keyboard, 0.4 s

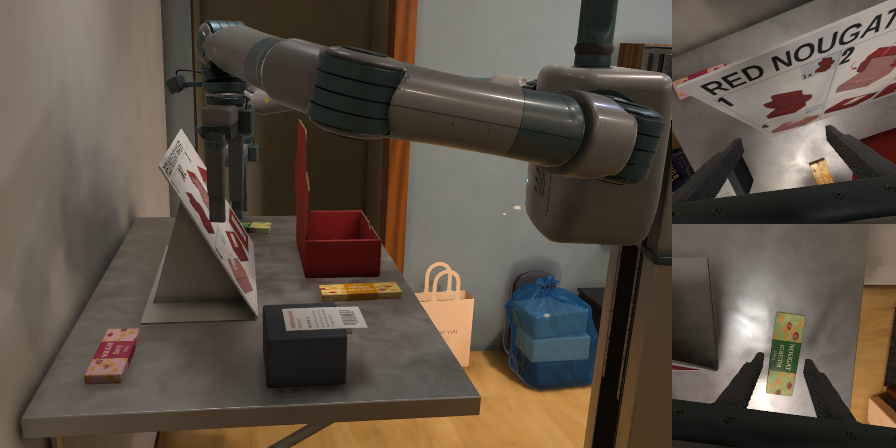R -223 416 1582, 0 100 1, 1 -1 100, 62. L -175 278 1094, 0 100 0, 7 0 100, 128. Base. Camera 468, 1 27 96, 100 -2 0

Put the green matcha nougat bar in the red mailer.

R> f23
